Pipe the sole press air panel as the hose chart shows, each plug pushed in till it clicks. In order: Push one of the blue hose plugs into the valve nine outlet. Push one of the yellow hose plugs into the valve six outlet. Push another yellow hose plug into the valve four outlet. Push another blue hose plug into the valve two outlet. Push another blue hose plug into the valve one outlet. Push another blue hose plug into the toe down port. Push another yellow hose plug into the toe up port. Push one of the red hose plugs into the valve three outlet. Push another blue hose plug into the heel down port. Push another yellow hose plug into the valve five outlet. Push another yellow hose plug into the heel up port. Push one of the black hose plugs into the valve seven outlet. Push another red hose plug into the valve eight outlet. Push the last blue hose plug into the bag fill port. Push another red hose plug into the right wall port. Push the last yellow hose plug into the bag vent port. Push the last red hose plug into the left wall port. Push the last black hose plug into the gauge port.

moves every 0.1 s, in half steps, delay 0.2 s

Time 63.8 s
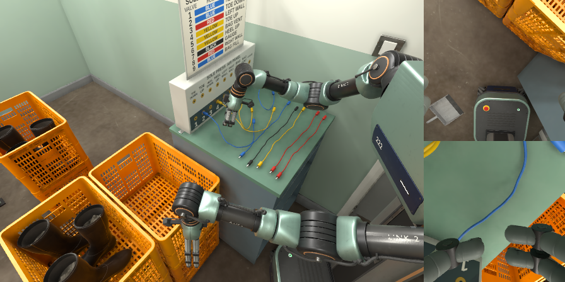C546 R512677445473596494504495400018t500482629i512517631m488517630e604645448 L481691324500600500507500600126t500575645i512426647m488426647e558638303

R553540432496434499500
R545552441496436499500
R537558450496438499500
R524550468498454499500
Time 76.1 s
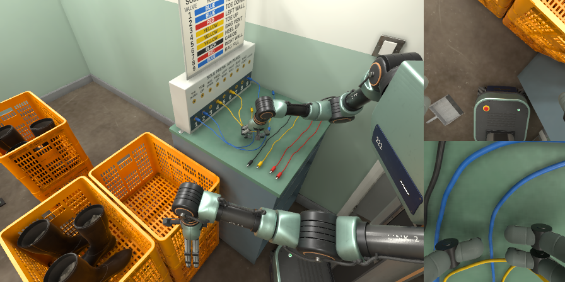C546 R544703449495595530401492507018t500482630i512517630m488517630e626656438 L481691324500600500507500600126t500575645i512426647m488426647e558638303

hold
hold
Rt500505500i500496501m500495500
hold
Ri500496501m500495500
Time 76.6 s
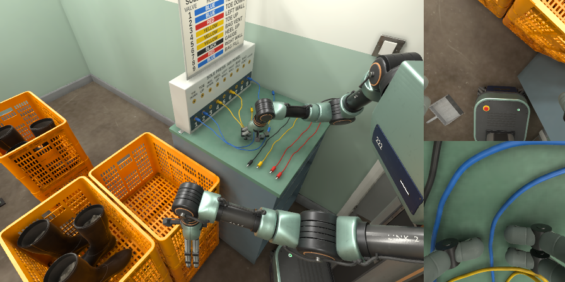C546 R544705449495595530401492507018t500482630i512517630m488517630e626656437 L481691324500600500507500600126t500575645i512426647m488426647e558638303

R504500499t500504500i500496500m500495500
Ri500495500m500495500
Rt500503500m500495500
Rt500504500i500496501m500495500
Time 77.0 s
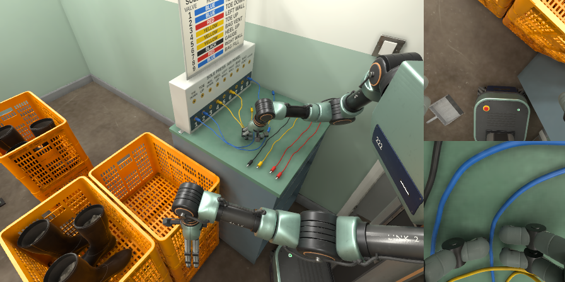C546 R544704449494595530401492507007t500487630i512512630m488511631e626656437 L481691324500600500507500600126t500575645i512426647m488426647e558638303

Rt500504500i500496501m500495500
Rt500504500i500496501m500495500
Rt500504500i500496501m500495500
Rt500505500i500496501m500495500
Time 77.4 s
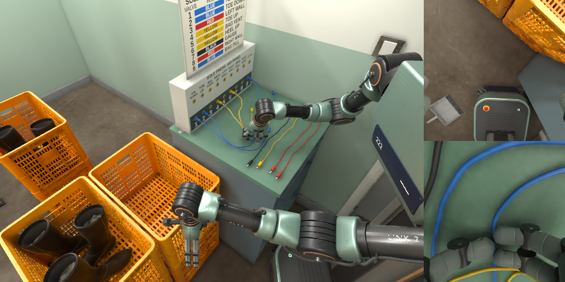C546 R544705449495595530401492507000t500492630i512507630m488505631e626656437 L481691324500600500507500600126t500575645i512426647m488426647e558638303

Rt500505499i500496501
Rt500506499i500495501
Rt500502498i500499500m500498499
Rt500505496i500497498m500495497
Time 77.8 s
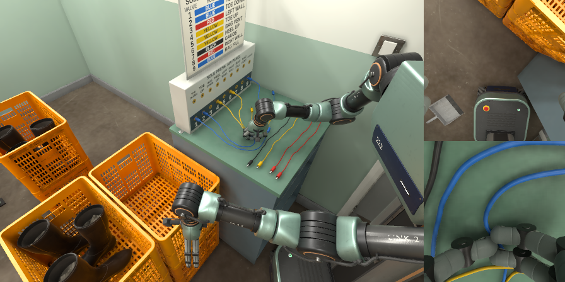C546 R544704449494595529401492507000t500494631i512505631m488502632e626656437 L481691324500600500507500600126t500575645i512426647m488426647e558638303

Rt500509493i500494496m500492495
Rt500512491i500491495m500490493
Rt500511492m500491494
R502494499i500492496
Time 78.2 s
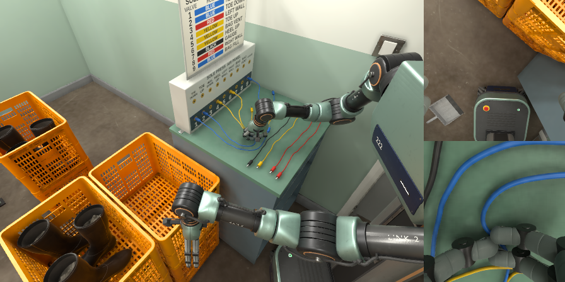C546 R544704449495595529401492507000t500495630i512505630m488501631e626656437 L481691324500600500507500600126t500575645i512426647m488426647e558638303

R502484499
R505476496501508502500
R513476494501520502500t500508495i500494498m500495497
R521482494500530500500t500505496i500496498m500496498
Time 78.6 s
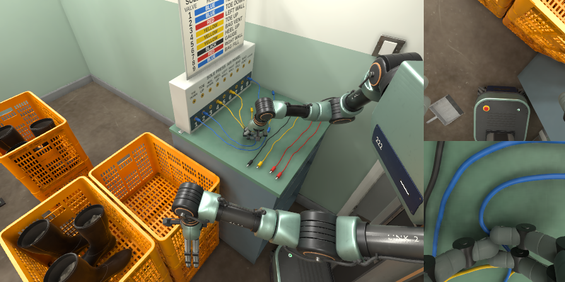C546 R544703449495595529401492508000t500495630i512505630m488500630e626656437 L481691324500600500507500600126t500575645i512426647m488426647e558638303

R523490493500534500500
R519502494500528500500i500496498
R509518495
R503520497
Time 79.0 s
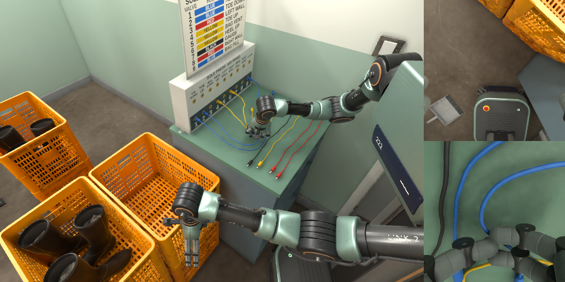C546 R548700448500595530404491528000t500495630i512504630m488501631e626655438 L481691324500600500507500600126t500575645i512426647m488426647e558638303

hold
hold
hold
hold
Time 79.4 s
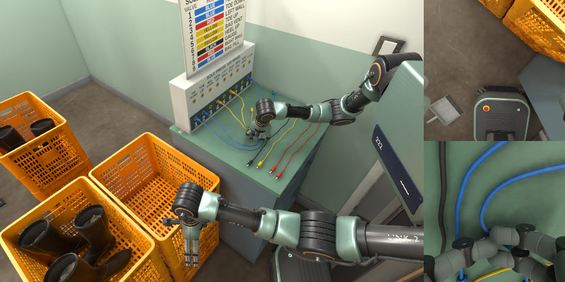C546 R548703448502595530405492531000t500495630i512504630m488500631e626657436 L481691324500600500507500600126t500575645i512426647m488426647e558638303

hold
R502498499t500504497i500498499m500498498
Rt500497498i500504500m500505499
Rt500490499i500510500m500513499
Rt500487501i500512501m500514500
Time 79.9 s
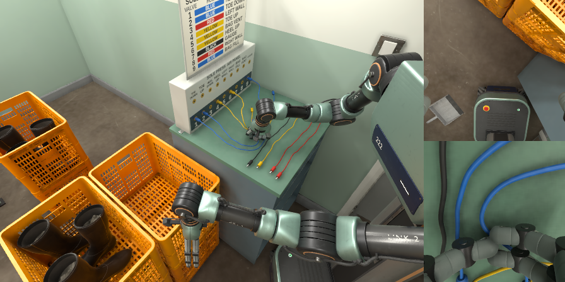C546 R548703448501595530405492531000t500495630i512504630m488501631e626657436 L481691324500600500507500600126t500575645i512426647m488426647e558638303

Rt500490501i500510501m500512501
Rt500495500
hold
hold
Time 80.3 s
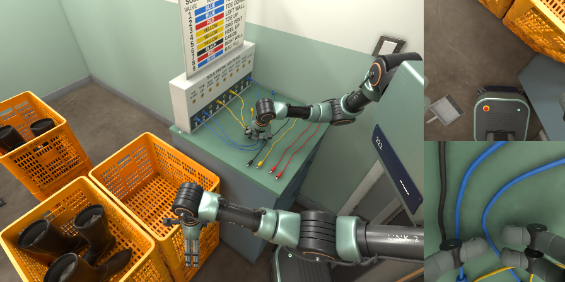C546 R548703448501595530405492531013t500484630i512515631m488514631e626657436 L481691324500600500507500600126t500575645i512426647m488426647e558638303

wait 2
R501492498
R503480497
R502474499
R503476503
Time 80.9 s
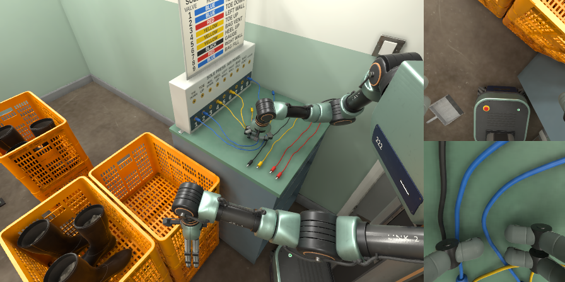C546 R548703448502595530405492531018t500482630i512517631m488517631e626657436 L481691324500600500507500600126t500575645i512426647m488426647e558638303

R507476517501502498500
R516468541501506498500
R525466566501508498500
R535472584499506496500
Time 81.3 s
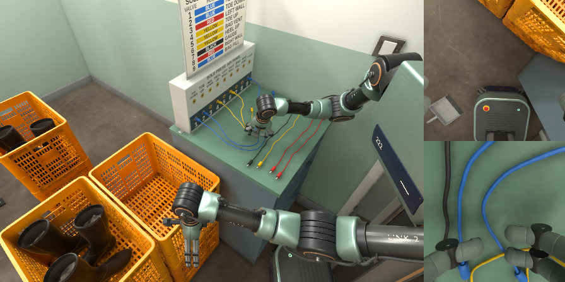C546 R549699449502595530405492531018t500482630i512517631m488517631e626654440 L481691324500600500507500600126t500575645i512426647m488426647e558638303

R538484587496504495500
R536494581496502493500
R527500557
R515504529499500496500
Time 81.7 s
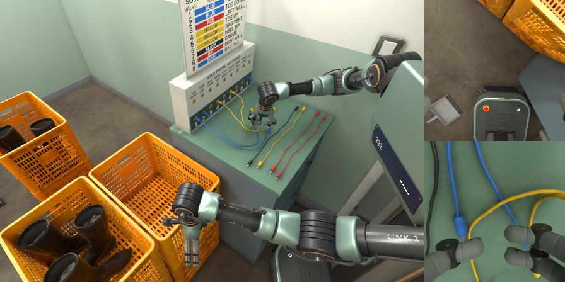C546 R555694465506595530407495535018t500482630i512517631m488517631e630633461 L481691324500600500507500600126t500575645i512426647m488426647e558638303

R506502507
hold
R504498499500500500500
R504498499
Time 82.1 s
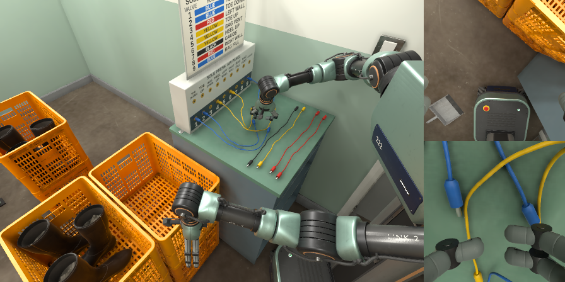C546 R558695473509595528407498536018t500482630i512517631m488517631e630624466 L481691324500600500507500600126t500575645i512426647m488426647e558638303

hold
R498496501501496502500
R490494503499490502500
R478494509499478504500
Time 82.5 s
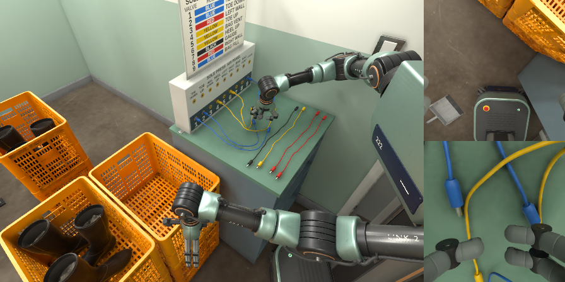C546 R558695473509596528407498536018t500482630i512517631m488517631e630623466 L481691324500600500507500600126t500575645i512426647m488426647e558638303

R459496516500464506500
R454500520499454504500
R461502516500452500500
R478506511503460497500
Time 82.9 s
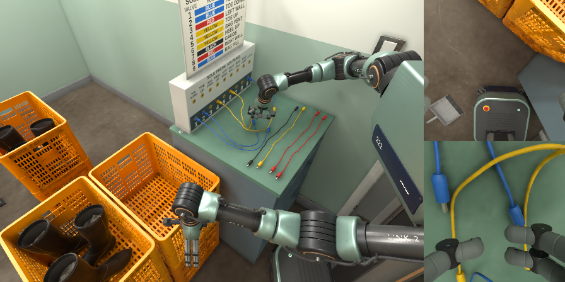C546 R553694475502596528402496522018t500482630i512517631m488517631e630624466 L481691324500600500507500600126t500575645i512426647m488426647e558638303

R489508505503468497500
R500514500501480498500
R503522497
R503526497
